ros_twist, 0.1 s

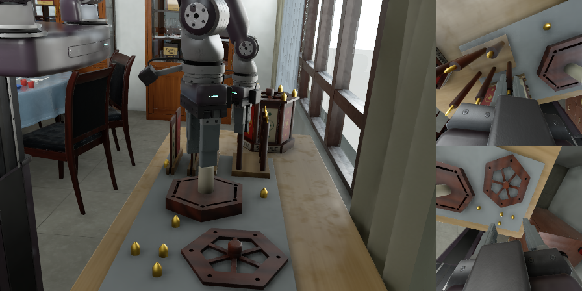R 432 -281 234, 1 0 -100, 44 -90 0, 58. L 499 170 150, 0 0 -100, -49 -87 0, 15. Base. Camera 497 -927 471, -5 94 -32, 100 7 4

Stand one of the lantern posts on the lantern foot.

right_twist: {linear: {x: 0.000, y: 0.000, z: 0.000}, angular: {x: 0.00, y: 0.00, z: 0.00}}
right_gripper: {position: 0.058}
left_twist: {linear: {x: -0.014, y: -0.033, z: 0.090}, angular: {x: 0.00, y: 0.00, z: 0.00}}
left_gripper: {position: 0.007}
cmd_vel: {linear: {x: 0.000, y: 0.000}, angular: {z: 0.00}}
